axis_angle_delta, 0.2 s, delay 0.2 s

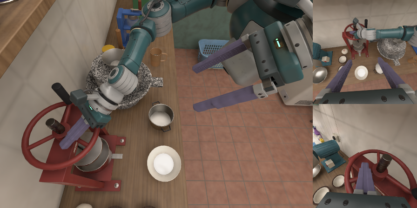R 640 -205 475, 86 -7 -50, -9 -100 0, 0. L 371 -28 656, 38 -53 -76, -77 -64 7, 80. Camera 567 32 882, -40 -34 -85, -71 70 5

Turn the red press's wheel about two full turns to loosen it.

right position: -5.5 -1.1 -1.3; rotation: 0.01 -1.00 -0.03 0.1
left position: 0.0 0.0 0.0; rotation: -0.63 0.33 -0.70 0.1
